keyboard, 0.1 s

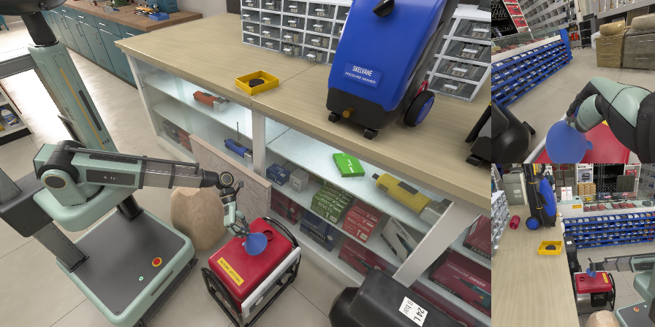R -36 896 575, 64 70 -31, -44 0 -90, 3, tips 13 36 124, 20 50 125, 3 58 126, -13 49 122. Camera 1437, -3 67 74, 100 4 0

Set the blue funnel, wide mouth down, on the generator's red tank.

> f9 x3
